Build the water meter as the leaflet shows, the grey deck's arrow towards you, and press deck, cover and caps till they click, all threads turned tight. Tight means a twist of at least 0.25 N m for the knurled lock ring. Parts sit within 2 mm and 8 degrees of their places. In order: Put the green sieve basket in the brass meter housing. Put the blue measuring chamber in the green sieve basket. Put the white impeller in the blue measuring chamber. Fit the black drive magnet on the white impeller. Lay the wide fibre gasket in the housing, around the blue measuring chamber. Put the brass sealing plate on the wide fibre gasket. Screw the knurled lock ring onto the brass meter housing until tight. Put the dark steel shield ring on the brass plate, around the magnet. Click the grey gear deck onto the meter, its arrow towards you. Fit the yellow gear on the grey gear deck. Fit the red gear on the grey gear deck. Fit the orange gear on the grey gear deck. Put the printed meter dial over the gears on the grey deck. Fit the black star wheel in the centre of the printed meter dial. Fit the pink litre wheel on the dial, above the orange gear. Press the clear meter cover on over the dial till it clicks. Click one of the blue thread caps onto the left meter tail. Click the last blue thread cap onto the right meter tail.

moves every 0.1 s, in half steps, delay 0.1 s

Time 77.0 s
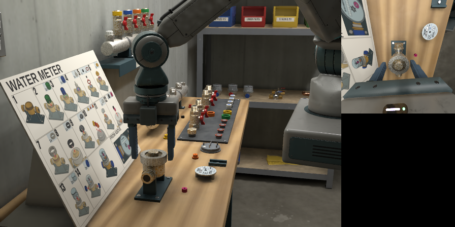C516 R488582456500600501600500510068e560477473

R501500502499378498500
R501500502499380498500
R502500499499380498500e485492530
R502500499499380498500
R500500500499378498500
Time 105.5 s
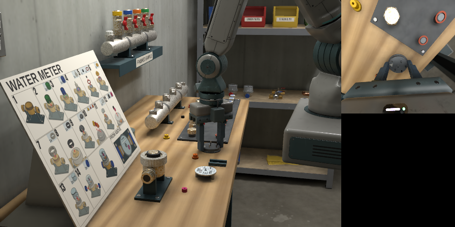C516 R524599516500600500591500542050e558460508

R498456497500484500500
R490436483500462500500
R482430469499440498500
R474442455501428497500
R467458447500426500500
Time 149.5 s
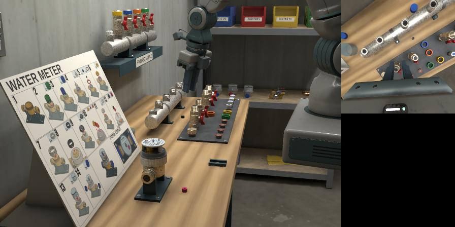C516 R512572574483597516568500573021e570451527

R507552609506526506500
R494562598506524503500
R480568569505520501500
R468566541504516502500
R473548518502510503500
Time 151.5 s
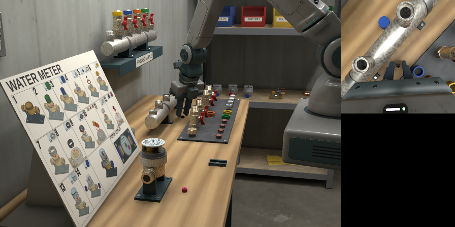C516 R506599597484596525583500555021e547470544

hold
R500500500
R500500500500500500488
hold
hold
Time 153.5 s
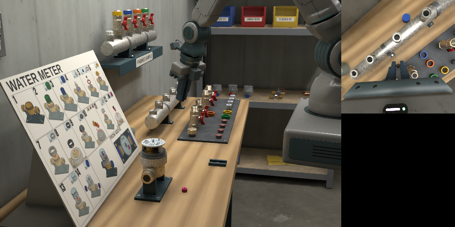C516 R504578569478595520566499575011e562455525

R480486373500468500500
R478486374499466498500
R478486374499464498500
R480486373498464501500
R480486373498464501500e522496457
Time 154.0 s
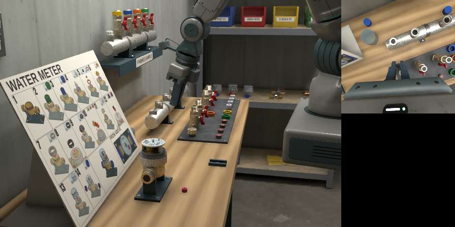C516 R499574538473595513542499591011e570452513

R480486373500464500500e517500458
R480486373500464500500e514502464
R480486373500464500500
R480486373500464500500
R480486373499466498500
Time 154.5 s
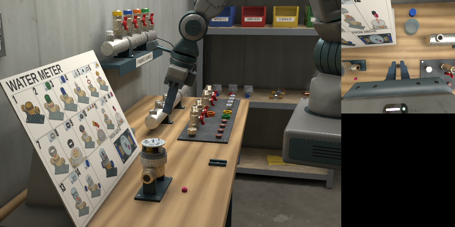C516 R493570504470595504510499600011e574453502

R480486373497466499500
R481486375498468501500
R482486372500470500500
R481488375500474500500
R482494388500478500500
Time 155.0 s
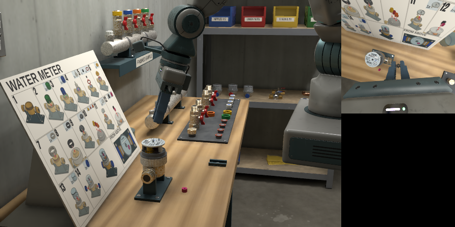C516 R488567467471596495480499598011e572457493

R485500407498482501500
R491508440498490501500
R497514471498496501500
R499512491500498500500
R499506498500498500500
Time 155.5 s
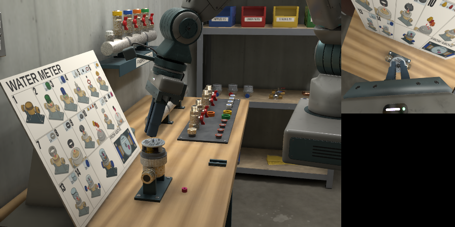C516 R486569455472596493473499596011e569461487

hold
R500500500
hold
hold
hold
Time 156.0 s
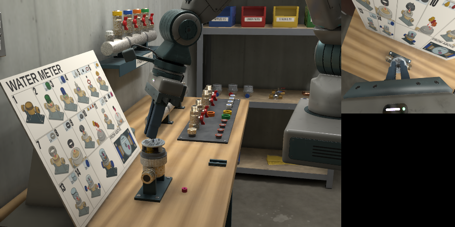C516 R486569455472596492472499596011e569461487

hold
hold
R501502502
R503504501498498501500
R503506501
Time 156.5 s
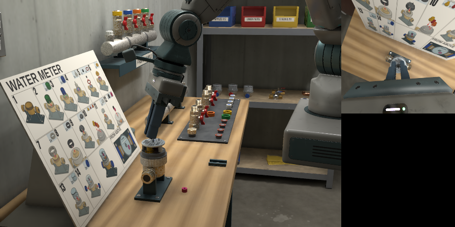C516 R487570455471595492472500596011e569461487

R503506501
R500508500
R500508500
R500506500
hold
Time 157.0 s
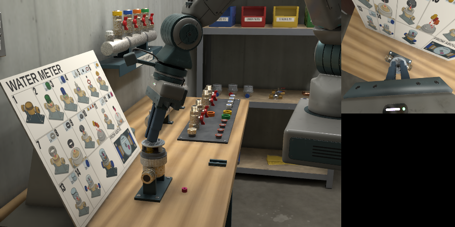C516 R487571455471595491471500596011e568462487

hold
R500500500499500498510
R500500500499500498506
R499500503500500500500
R501500502
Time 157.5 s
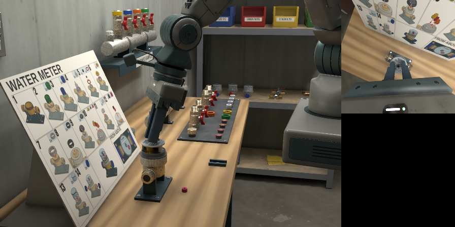C516 R487571455472596491471500596017e568462487

R500500500
hold
hold
hold
R504486500500510500500e515496489
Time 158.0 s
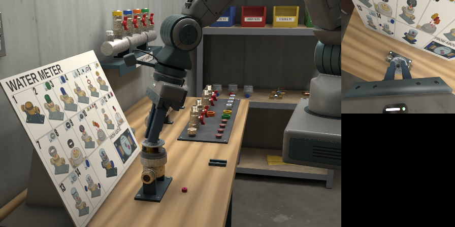C516 R487571455472595491471500596017e568462487

R509474499501522497505e527494482
R522480499500542496500e537498467
R532494500501562495500e540506454
R537502497500572493500e537512448
R536506495499574494500
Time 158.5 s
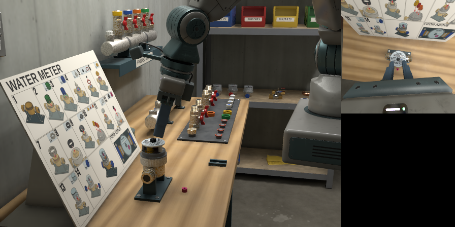C516 R494568455476597505521501598022e577462478

R533508497499576494500
R533508497498576492500
R533510497496574493500
R531510498495574496500
R530510496495576496500
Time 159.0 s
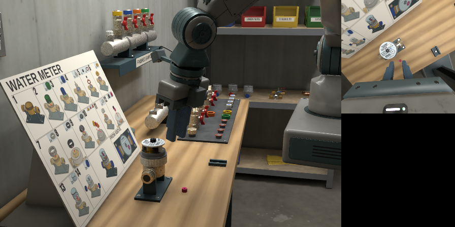C516 R502571454487598514575500567022e582467468

R528512496494576497500
R526516497494576497500
R521520497492574498500e505522476
R511522498492574498500
R500526500493574500500
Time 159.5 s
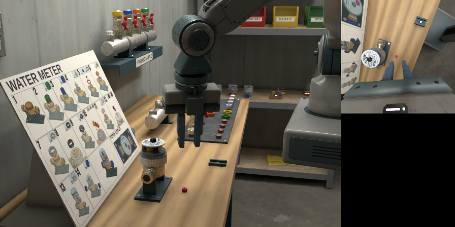C516 R508575453499599512600500503022e583473462

R494528501494576501500
R494528501492576502500
R496528500492574502500
R496530500493574504500
R497532499496576505500
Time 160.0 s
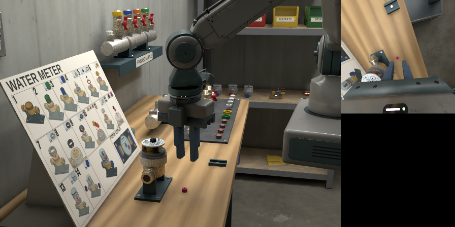C516 R506583453504600504578500438022e580479457

R499534498496574505500e504528475
R497534499497566506500e507528475
R497532499497556506500e504526479
R500526500498538504500
R498516501499520503500
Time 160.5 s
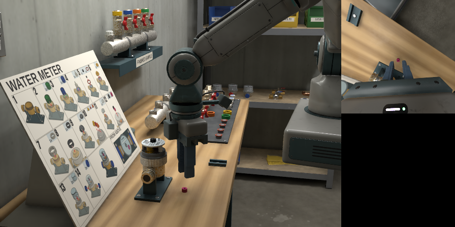C516 R506592453500600500533500406022e580486452

R501510502500508500500
R500506500500504500500
R500502500
hold
hold
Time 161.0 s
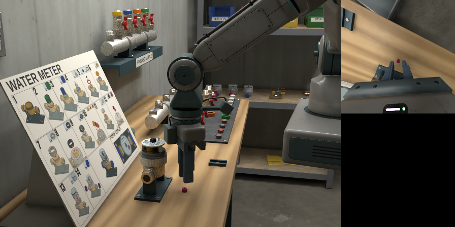C516 R506593453500600500529500404022e580487451

hold
hold
R501506502
R503516501
R503524501
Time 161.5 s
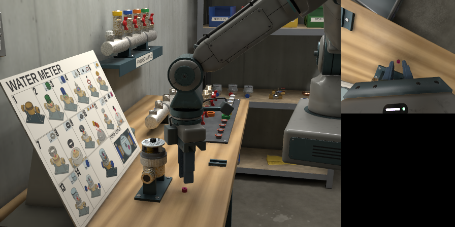C516 R506596453500600500529500404022e580488451

R502526499
R500522500
R500514500
R500506500
hold
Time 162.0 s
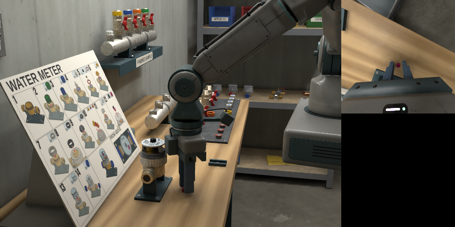C516 R506600453500600500529500404022e578490450

hold
R500500500500500500487
hold
hold
hold
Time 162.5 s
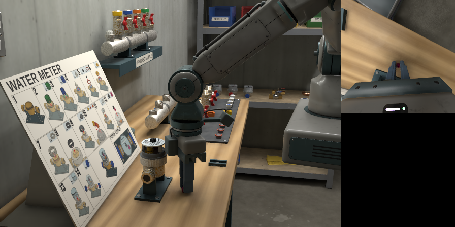C516 R506600452500600500529500404011e578490450

hold
hold
R501480502500498500500
R501456502500494500500
R504422500500484500500
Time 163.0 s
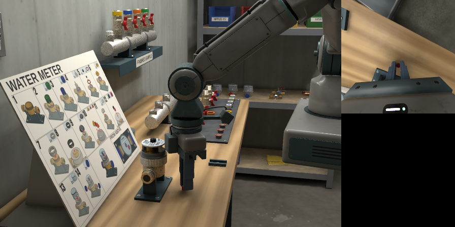C516 R506594453500600500532500405011e580488451

R507400500500474500500
R513402502500472500500e535444528
R510420506500474500500e528456525
R479436512500472500500e496474525
R443446521499470498500
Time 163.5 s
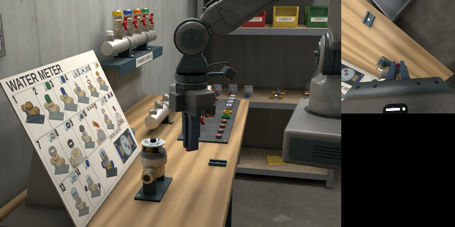C516 R507572454499600500553500415011e586475458

R424464525501472497500
R430480522500478500500
R454496513500488500500
R479508508500494500500
R494512501
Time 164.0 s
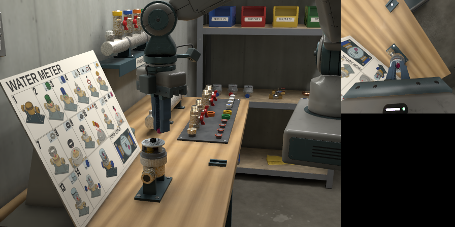C516 R492568458501600500567500426011e574477462

R497508499
hold
hold
hold
hold
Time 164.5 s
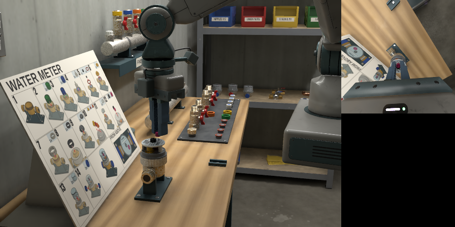C516 R492569458500600500567500426011e573478462

hold
hold
hold
R501500502
R504504502
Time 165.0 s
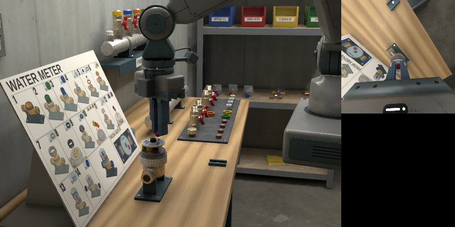C516 R492569458500600500567500426011e573478462

R504506502
R503510501
R500510500
R500510500
R500508500
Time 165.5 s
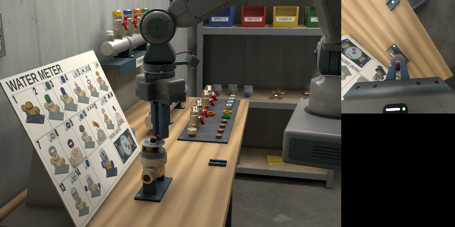C516 R492572458500600500567500426011e573478462

hold
R501500502501500502500
hold
R500500500
R498500501500500500506
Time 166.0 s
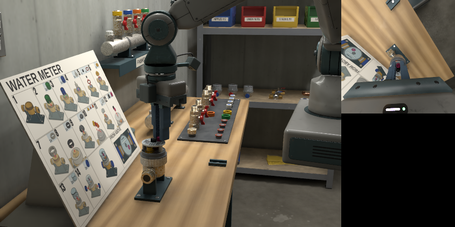C516 R492572458500600500567500426011e574478461

hold
R500500500
hold
hold
hold
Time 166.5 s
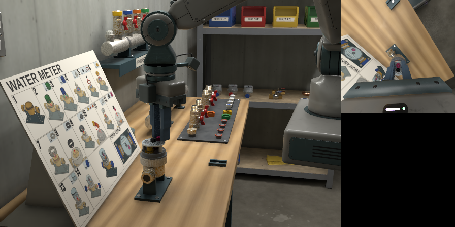C516 R492572458500600500567500426017e573478461

R498482508500496500500
R493466525500490500540
R485464562500478500540
R479476595499464498540
R476494615499454498512e465476552
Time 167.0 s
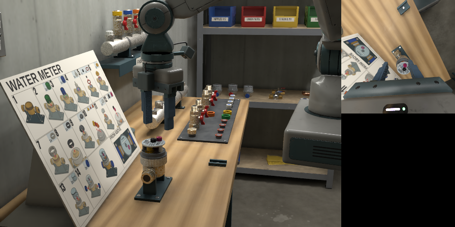C516 R489566470500600500578500438065e571473469

R477506624500446500500
R477512624500440500500
R477514624500438500500
R477514624500436500500
R477514624500436500500
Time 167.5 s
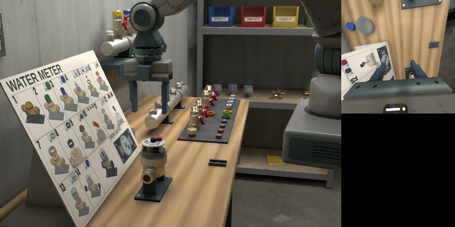C516 R482569507500600500600500493068e559469486

R476516622500436500500
R473522617500438500500e452512565
R466534598500446500500
R458546571500456500500
R444554539501462502500
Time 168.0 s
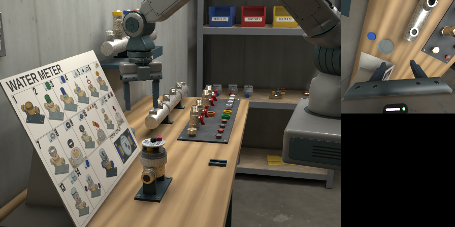C516 R473578532500600500591500541068e545474503

R435552515501468502500
R450538501500480500500
R474524499500490500500
R490510499
R496506500
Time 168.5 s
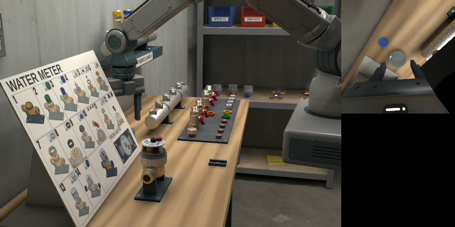C516 R464585533500600500585500553068e536484506

hold
hold
hold
hold
hold
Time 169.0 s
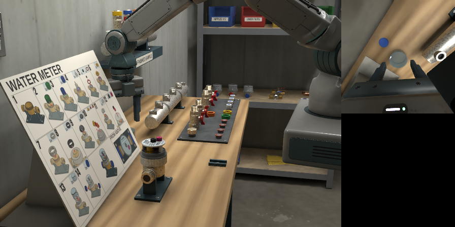C516 R463586533500600500585500553068e536484507

R500506500
R500516500
R500528500
R501534502
R501536502
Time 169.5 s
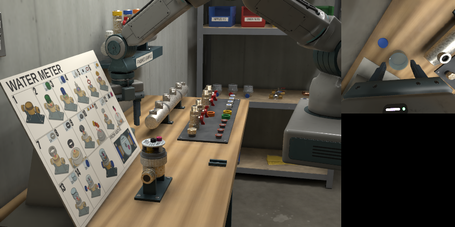C516 R463591533500600500585500553068e534487507

R501530502
R500520500
R502512499
R500506500
R500502500
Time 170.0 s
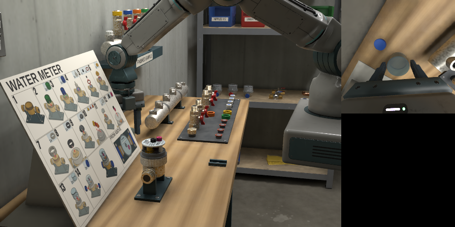C516 R463596533500600500585500553068e532489507

hold
R500500500501500502472
hold
hold
hold
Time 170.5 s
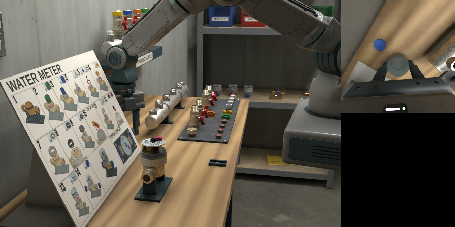C516 R463596533499600500585500553057e532489507

hold
hold
R504478500
R513454502
R532424503e539446491
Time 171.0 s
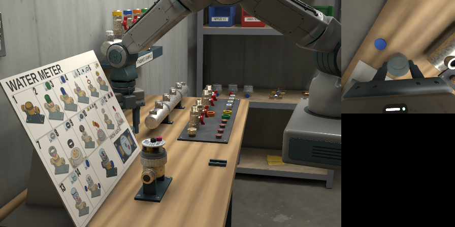C516 R464592533499600500585501553057e534486507

R549406502499500498500e554428490
R558406488e564426486
R555422468
R548446431
R539462399
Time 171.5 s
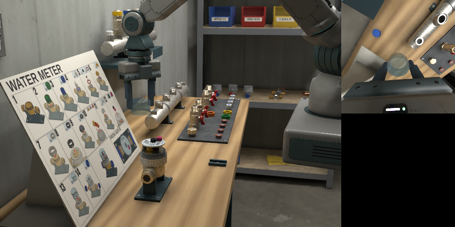C516 R478571526499600500585501553057e551468502

R533474384
R529478382
R529480382
R530480379
R528480380
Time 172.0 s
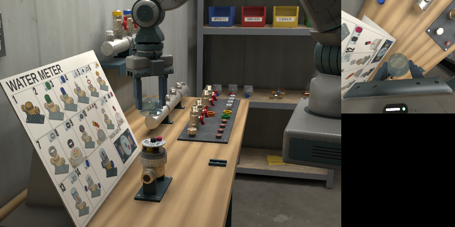C516 R486564494500600500585500553057e563463490

R526480381e538500453
R521488380
R513500379
R499512394
R489522416
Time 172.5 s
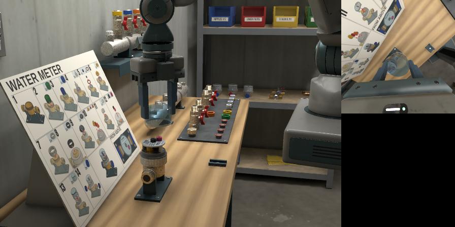C516 R490563463500600500585500553057e569467477

R488524447
R489518474
R495510491
R498504497
R500502500
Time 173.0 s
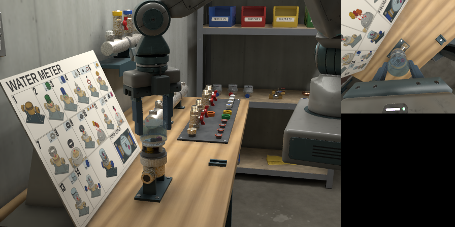C516 R488567455500600500585500553057e566472473

hold
hold
hold
hold
hold
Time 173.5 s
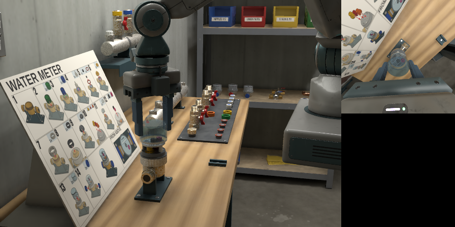C516 R488567455500600500585500553057e566472473

hold
R500500500
R498504501
R499508503
R499508503
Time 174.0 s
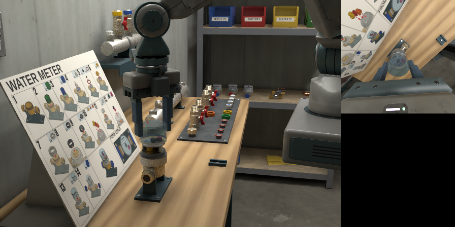C516 R488568456500600500585500553057e566472473

R500508500
R500510500
R500512500
R500510500
R500510500
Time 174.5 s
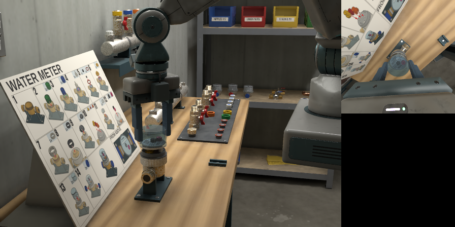C516 R488571455500600500585500553057e565473473

R500510500
R500510500
R500510500
R501510502
R501510502
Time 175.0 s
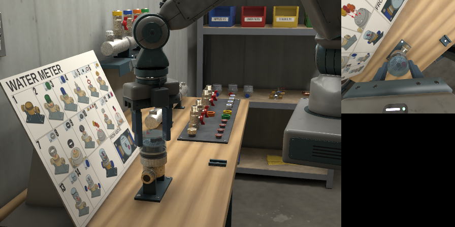C516 R488574456500600500585500553057e564474472

R500508500501500502500
hold
hold
hold
R500506500
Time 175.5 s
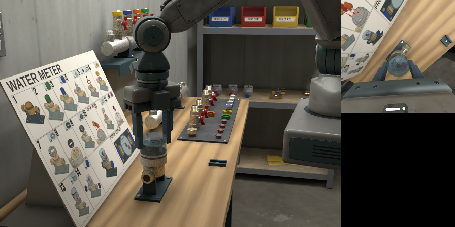C516 R488575455499600500585500553057e564474472

R500510500
R500514500
R500518500
R501522502
R501526502
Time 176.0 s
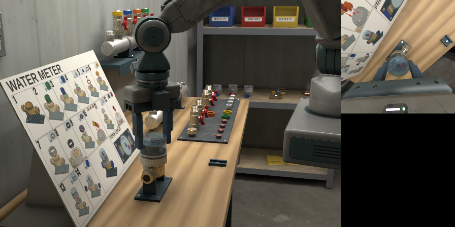C516 R488575455499600500585501553057e564475472

hold
hold
R498518501
R498512501
R498506501
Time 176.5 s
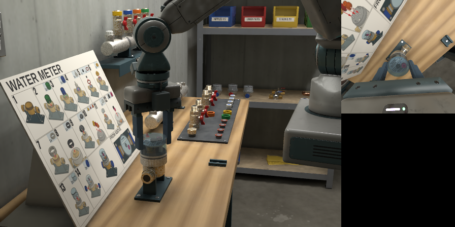C516 R488575455499600500585500553057e564475472

R498502501
R498500501
R498498501
hold
R498496501
